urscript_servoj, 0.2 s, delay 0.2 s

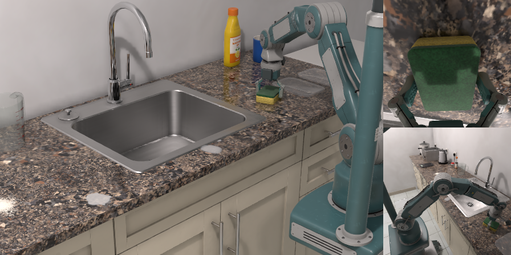R joints 27 38 81 0 61 45, 542 -264 925, 0 1 -100, -95 -31 0, 70. Base. Camera -708 1372 1734, 64 -64 -41, -71 -70 0
servoj([0.4706, 0.6696, 1.4179, 0.0085, 1.0593, 0.7782])
rq_move(1)
set_base([0.000, 0.000, 0.0000])

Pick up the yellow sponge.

servoj([0.4694, 0.6688, 1.4198, 0.0081, 1.0586, 0.7794])
rq_move(52)
set_base([0.000, 0.000, -0.0001])
